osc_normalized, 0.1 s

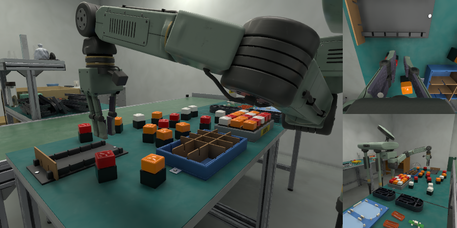R 587 388 104, 0 -1 -100, 3 -100 1, 17. Base. Camera 158 624 241, 65 -73 -21, -74 -67 0

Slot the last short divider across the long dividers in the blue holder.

[0.084, 0.123, -0.011, 0.000, 0.000, 0.000, 0.72, 0.000, 0.000, 0.000]
